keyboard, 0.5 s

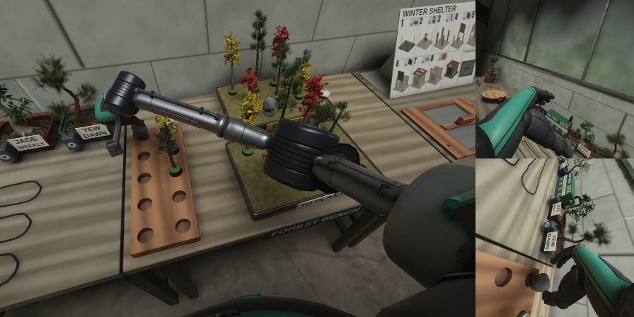R -293 421 465, 8 83 55, -99 0 15, 56, tips 15 11 124, 24 82 125, 6 82 125, -10 41 66, -22 39 59. L -553 124 27, 2 43 90, 90 40 -20, 96, tips 15 12 123, 21 -106 124, 4 -106 125, -13 -107 122, -28 -104 102. Base. Head -17 48. Camera 1383, 1 78 63, 100 -1 0

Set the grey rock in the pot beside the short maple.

R> d3 f37 w26 x5 thumb 1 2 0 index 0 -2 0 middle 0 -2 0
